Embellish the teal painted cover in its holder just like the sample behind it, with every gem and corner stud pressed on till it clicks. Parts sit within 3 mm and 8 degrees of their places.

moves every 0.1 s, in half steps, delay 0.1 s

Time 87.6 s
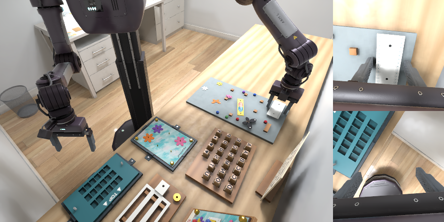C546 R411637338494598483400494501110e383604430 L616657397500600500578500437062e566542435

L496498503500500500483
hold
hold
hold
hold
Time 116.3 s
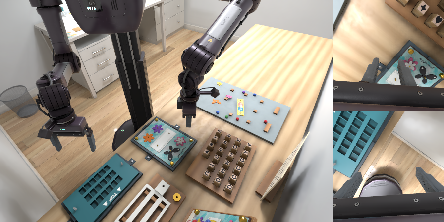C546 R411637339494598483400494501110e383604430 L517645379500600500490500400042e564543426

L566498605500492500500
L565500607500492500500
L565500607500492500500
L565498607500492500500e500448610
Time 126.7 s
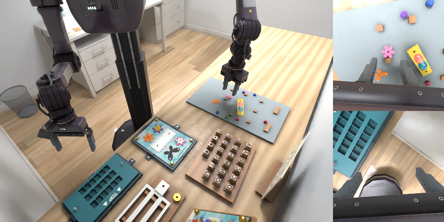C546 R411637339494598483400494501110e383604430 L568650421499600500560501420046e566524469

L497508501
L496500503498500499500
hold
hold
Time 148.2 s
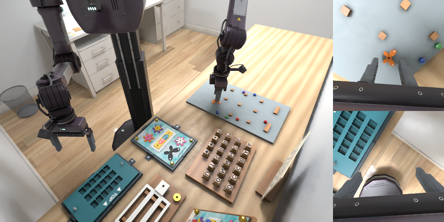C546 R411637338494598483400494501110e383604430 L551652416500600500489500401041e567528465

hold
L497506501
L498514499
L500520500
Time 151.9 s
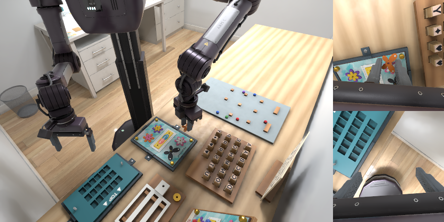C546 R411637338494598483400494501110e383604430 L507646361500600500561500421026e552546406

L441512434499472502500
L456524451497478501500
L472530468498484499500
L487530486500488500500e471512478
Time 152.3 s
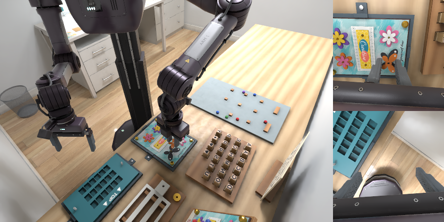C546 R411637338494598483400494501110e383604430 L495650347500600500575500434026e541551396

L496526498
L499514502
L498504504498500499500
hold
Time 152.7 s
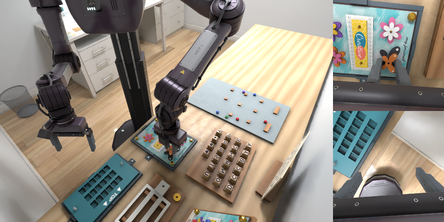C546 R411637339494598483400494501110e383604430 L495655346500600500578500437026e539552395

hold
hold
L499500502
L497502501
L497504501
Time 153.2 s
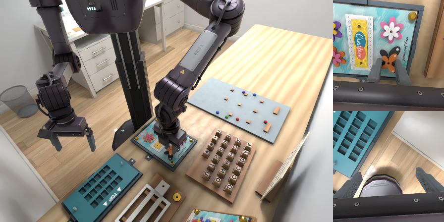C546 R411637339494598483400494501110e383604430 L495655346500600500578500437026e539552395

L499506502
L498506504
L498506504
L499506502
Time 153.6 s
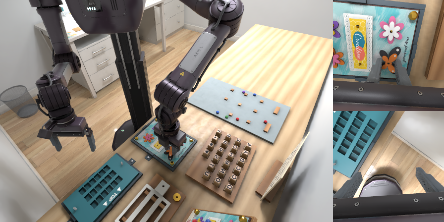C546 R411637339494598483400494501110e383604430 L494657346500600500578500437026e539553395

L499506502
hold
hold
hold
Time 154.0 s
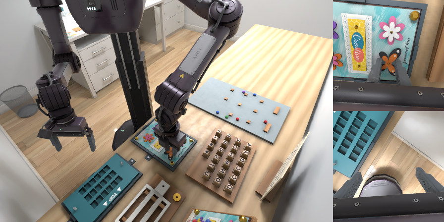C546 R411637339494598483400494501110e383604430 L494658346500600500578500437026e538553395

L499498502500498500510
L499498502500498500509
L499498502500500500500
hold
hold
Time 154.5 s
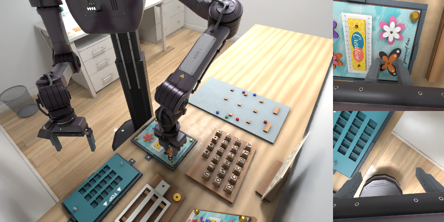C546 R411637339494598483400494501110e383604430 L495658346500600500578500437036e538553395

hold
L498488504
L498468504
L514452512
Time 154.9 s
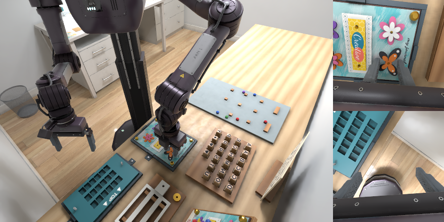C546 R411637338494598483400494501110e383604430 L494656346500600500578500437035e539552395

L539448529
L564456546500500500491
L584472560
L596486567
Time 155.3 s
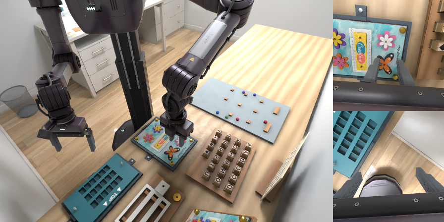C546 R411637339494598483400494501110e383604430 L505646353500600500578500437035e552546406

L600494569
L600498569
L597500570
L596500567
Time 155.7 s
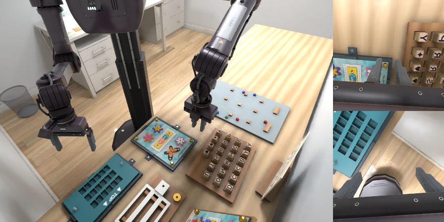C546 R411637339494598483400494501110e383604430 L528645368500600500578500437026e564541427

L596500567
L589500563
L579502556
L564508546
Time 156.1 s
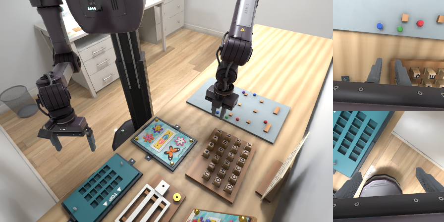C546 R411637339494598483400494501110e383604430 L549646382500600500578500437026e568536444

L548516533
L529522522
L512526511
L500520504
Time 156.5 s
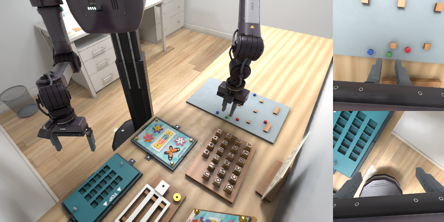C546 R411637339494598483400494501110e383604430 L558650389500600500578500437026e568535446

hold
hold
hold
L499498502
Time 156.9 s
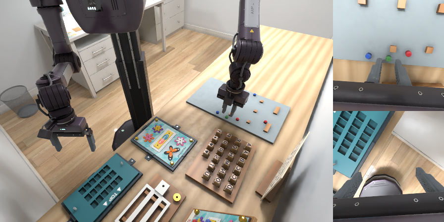C546 R411637339494598483400494501110e383604430 L558652389500600500578500437026e568535446

L499500502
L497506501
L497514501
L497516501
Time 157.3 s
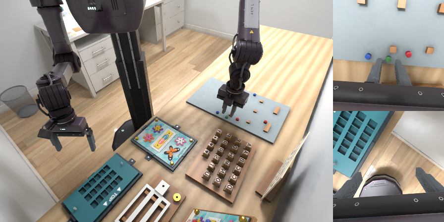C546 R411637339494598483400494501110e383604430 L558654389500600500578500437026e568536445

L497516501
L499514502
L498510504
L496506503
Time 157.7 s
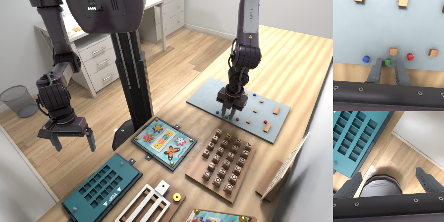C546 R411637339494598483400494501110e383604430 L558657389500600500578500437026e568537443

L497504501
hold
L499498502
L499498502500500500474
hold
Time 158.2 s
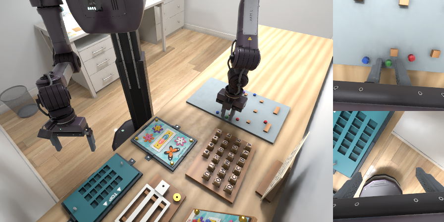C546 R411637339494598483400494501110e383604430 L558658388500600500578500437026e568538443

hold
hold
hold
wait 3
L496478503500502500500
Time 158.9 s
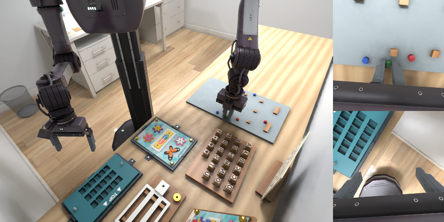C546 R411637339494598483400494501110e383604430 L558658388500600500578500437013e568538443

L494456499500504500500
L471446487500510500500
L445448472500518500500
L419464457501522498500
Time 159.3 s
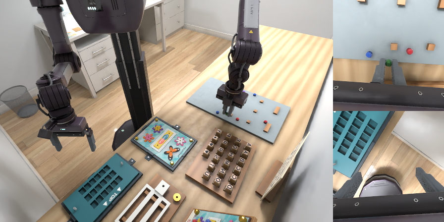C546 R411637339494598483400494501110e383604430 L554649386500600500574500433013e568536444

L400480445501524498500e489520429
L393490441500526500500e481518414
L395496442500526500500
L395500447500526500500
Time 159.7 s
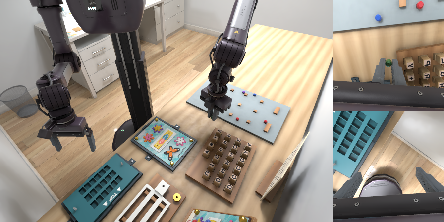C546 R411637338494598483400494501110e383604430 L532645374500600500560500420013e564540427

L398500448500524500500
L409504454500522500500
L420510459499520502500
L441522470497516501500e458518445
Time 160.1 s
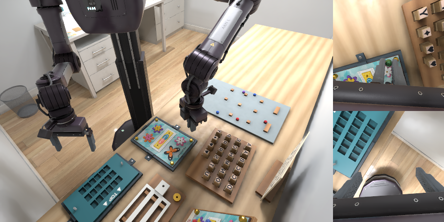C546 R411637339494598483400494501110e383604430 L511647362500600501544501410013e555546410

L460532482498512499500e465514458
L479530492500508500500
L494524499500504500500
L499514502
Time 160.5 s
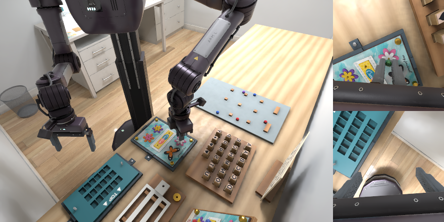C546 R411637339494598483400494501110e383604430 L504653358500600501537500407013e550548404

hold
hold
hold
L499500502
L499504502
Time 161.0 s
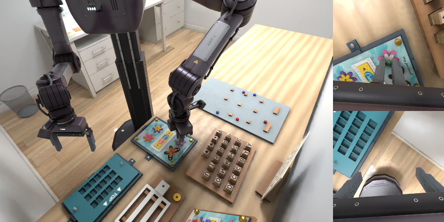C546 R411637339494598483400494501110e383604430 L504655358500600500537500407013e550549404

L498504504
L498504504
L499504502
L497504501
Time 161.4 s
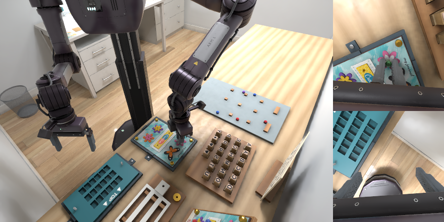C546 R411637339494598483400494501110e383604430 L504656358500600500536500407013e549549404

L497502501
L499500502
hold
hold
L498504504
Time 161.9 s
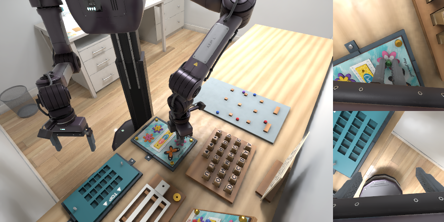C546 R411637339494598483400494501110e383604430 L504656358500600500536500407013e549550404

L498506504
L498510504
L498514504
hold
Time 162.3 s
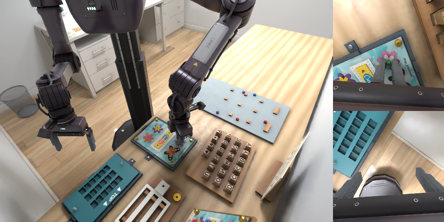C546 R411637339494598483400494501110e383604430 L504657358500600500537500407013e549550404

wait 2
L499506502
L499500502500500500510
L499498502500500500509
hold
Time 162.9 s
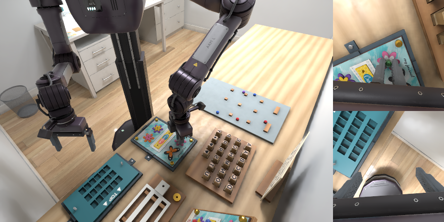C546 R411637338494598483400494501110e383604430 L504657358500600500536500407013e549550404

hold
hold
hold
L498494504
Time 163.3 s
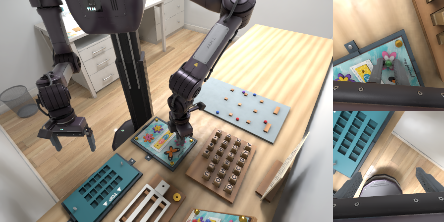C546 R411637339494598483400494501110e383604430 L504657358500600500537500407022e549550404

L501476503500502500500
L509458505
L537452516500506500500
L568454530500510500504
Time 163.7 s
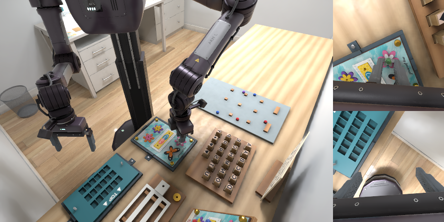C546 R411637338494598483400494501110e383604430 L506651359500600500535500406022e553546408

L595470542500512500500
L610486549500512500500
L616496550500512500500
L616498550500512500500
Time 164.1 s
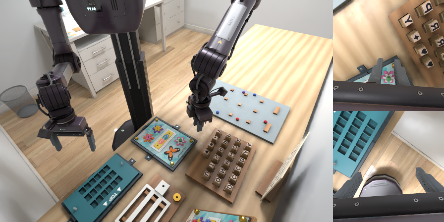C546 R411637339494598483400494501110e383604430 L529645368500600500526500404026e564540426

L614498549500512500500
L612498548500512500500
L603502544498512499500
L590506539499510497500
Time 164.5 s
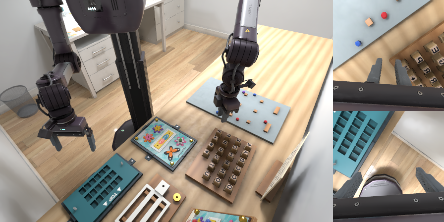C546 R411637339494598483400494501110e383604430 L554646379499600500517500402026e568536442

L571512532501508498500
L553518524500506500500
L527524514500504500500
L507524504
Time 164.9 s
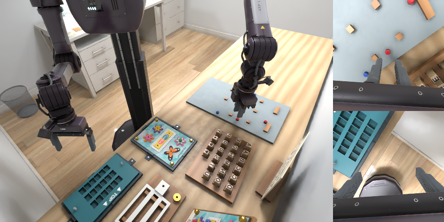C546 R411637339494598483400494501110e383604430 L569649385500600500512500401026e568536445

L499514502
L496502503
hold
hold
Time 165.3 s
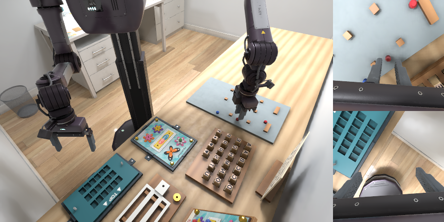C546 R411637338494598483400494501110e383604430 L569652385500600500511500401026e568536444

L496506503
L496514503
L496516503
L497516501
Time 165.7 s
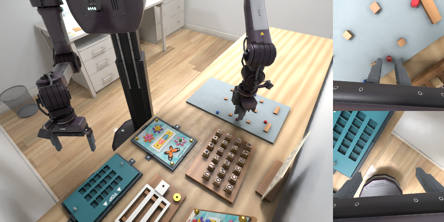C546 R411637339494598483400494501110e383604430 L569654385500600500511500401026e568537442

L499514502
L499510502
L499506502
L497502501
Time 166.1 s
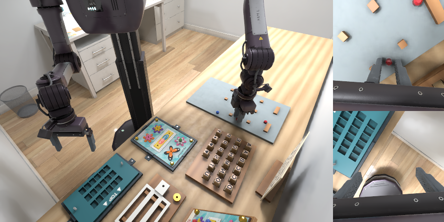C546 R411637339494598483400494501110e383604430 L569658385500600500511500401026e568538441

L496500503
hold
hold
L499498502498500499474
